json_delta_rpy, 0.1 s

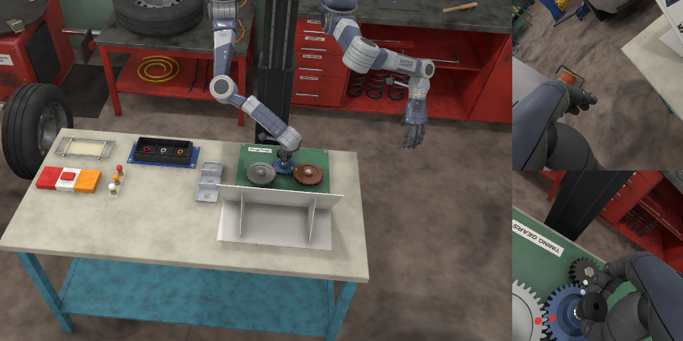R 340 76 94, 0 0 -100, -100 9 0, 27, tips 15 25 124, 24 68 125, 6 67 125, -10 43 56, -22 41 51. L 355 501 286, 0 0 -100, -100 0 0, 96, tips 15 12 123, 21 -106 124, 4 -106 125, -13 -107 122, -28 -104 102. Base. Camera 1664 49 1416, -68 -4 -73, -11 99 4

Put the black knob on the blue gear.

{"right": {"position": {"x": -0.1, "y": 0.2, "z": -3.8}, "grip": 0.13}}
